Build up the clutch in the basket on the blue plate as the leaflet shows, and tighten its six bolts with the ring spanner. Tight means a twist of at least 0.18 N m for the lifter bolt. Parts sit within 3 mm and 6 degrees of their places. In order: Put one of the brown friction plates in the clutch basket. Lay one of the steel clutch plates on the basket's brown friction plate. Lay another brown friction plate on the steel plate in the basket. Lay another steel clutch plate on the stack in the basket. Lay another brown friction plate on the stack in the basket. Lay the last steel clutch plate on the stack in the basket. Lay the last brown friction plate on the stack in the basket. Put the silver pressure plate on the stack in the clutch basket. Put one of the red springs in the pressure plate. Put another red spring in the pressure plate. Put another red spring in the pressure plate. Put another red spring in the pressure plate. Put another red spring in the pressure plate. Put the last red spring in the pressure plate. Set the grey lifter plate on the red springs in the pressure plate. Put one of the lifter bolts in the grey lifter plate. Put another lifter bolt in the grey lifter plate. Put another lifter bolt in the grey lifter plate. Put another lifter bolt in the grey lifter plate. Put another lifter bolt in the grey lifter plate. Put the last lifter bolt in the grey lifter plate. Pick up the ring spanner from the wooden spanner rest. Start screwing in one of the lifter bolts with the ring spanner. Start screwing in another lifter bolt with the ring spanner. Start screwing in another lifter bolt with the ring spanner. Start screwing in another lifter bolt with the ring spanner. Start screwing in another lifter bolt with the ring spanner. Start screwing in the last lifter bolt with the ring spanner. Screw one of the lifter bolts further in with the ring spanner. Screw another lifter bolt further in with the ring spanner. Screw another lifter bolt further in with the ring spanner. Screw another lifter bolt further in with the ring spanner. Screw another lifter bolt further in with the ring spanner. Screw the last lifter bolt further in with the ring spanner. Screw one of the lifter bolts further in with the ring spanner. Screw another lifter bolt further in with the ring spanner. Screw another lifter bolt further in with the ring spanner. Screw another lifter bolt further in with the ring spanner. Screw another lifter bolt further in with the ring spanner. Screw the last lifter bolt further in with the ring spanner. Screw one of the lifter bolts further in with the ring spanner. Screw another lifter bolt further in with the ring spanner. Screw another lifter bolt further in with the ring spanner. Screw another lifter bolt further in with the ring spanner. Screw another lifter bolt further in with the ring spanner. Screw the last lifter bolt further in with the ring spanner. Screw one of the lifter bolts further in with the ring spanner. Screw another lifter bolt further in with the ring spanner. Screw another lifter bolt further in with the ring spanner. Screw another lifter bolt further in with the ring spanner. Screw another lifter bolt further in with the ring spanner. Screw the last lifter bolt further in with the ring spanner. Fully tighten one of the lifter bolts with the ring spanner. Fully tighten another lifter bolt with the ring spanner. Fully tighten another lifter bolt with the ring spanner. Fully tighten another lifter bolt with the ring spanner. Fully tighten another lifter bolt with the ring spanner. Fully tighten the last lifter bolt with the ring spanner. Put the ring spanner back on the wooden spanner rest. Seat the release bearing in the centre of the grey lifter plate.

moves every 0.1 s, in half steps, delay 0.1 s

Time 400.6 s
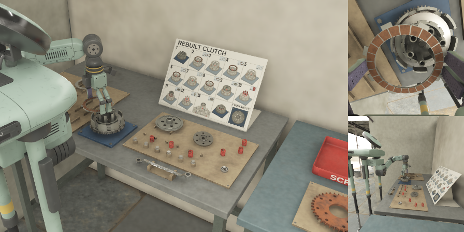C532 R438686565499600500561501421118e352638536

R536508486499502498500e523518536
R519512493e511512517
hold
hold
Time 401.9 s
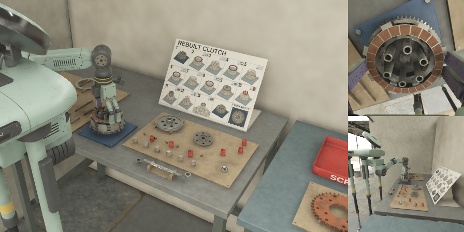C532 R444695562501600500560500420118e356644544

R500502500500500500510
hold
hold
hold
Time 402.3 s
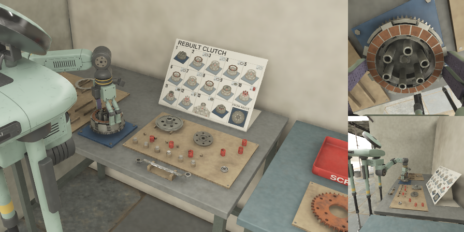C532 R444695562501600500560500420120e356644544

hold
hold
R500484500
R499468503
R493456517
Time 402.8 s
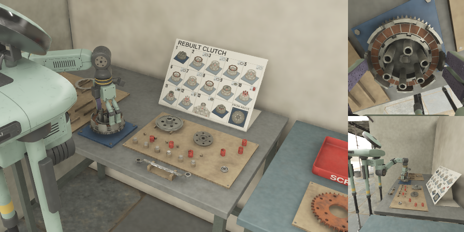C532 R444695562501600500560499420120e356644544

R485458537
R473474566499500503500
R463490589
R456502603
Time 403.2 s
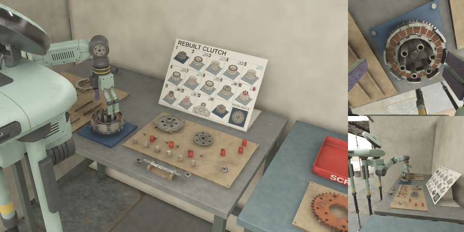C532 R440686572500600500560500420120e356643544

R455504604
R456508606
R455514609
R456518606
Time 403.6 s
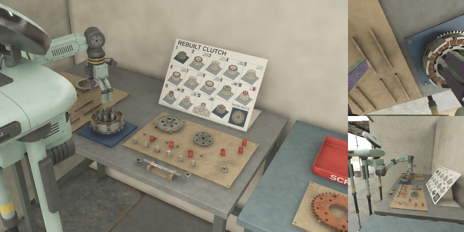C532 R432687591500600499560499420120e356646546

R456518606
R454518607
R455518609
R456518606
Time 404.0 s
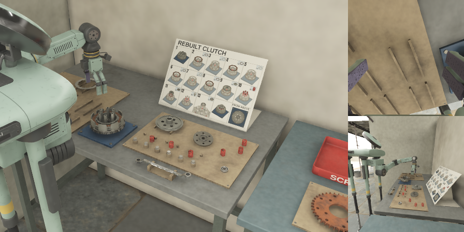C532 R422691615500600499560499420120e362651553

R457518605
R456518606
R457518605
R457518601
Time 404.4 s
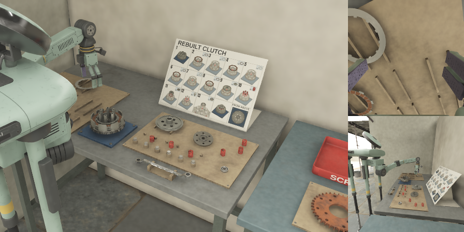C532 R414694634501600499560499420120e370653558

R463520591
R471530571
R483542545
R491538522
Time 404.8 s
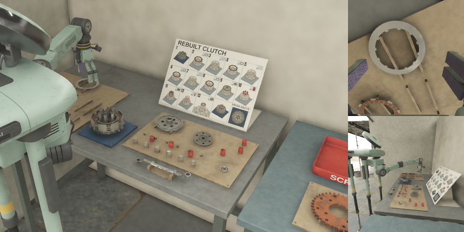C532 R406698652501600499560498420120e385656567

R497526511
R499512503
hold
hold
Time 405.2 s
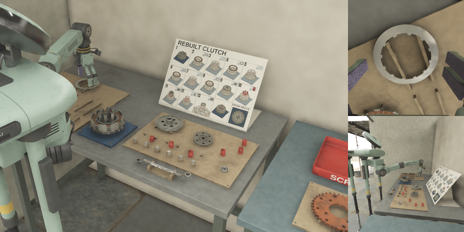C532 R405704655500600500560500420120e387658568

hold
R501510502
R500520500
R500524500
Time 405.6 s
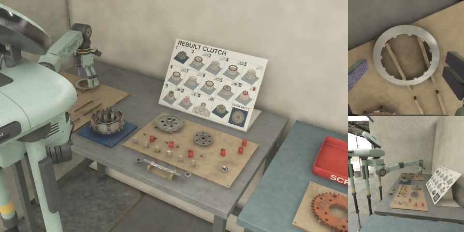C532 R405706655500600500560500420120e387659568

R500520500
hold
hold
R500500500
